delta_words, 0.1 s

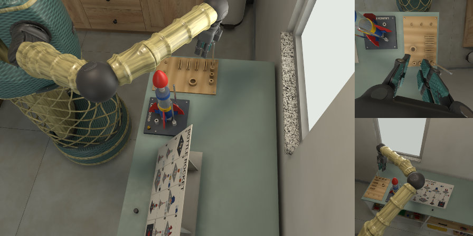R 47 970 832, -16 98 8, 42 0 91, 29. Base. Camera 1236, -5 88 47, 100 6 0

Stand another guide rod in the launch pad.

R right 25 up 4 away 30 tipaway 1 cw 9 B500500500
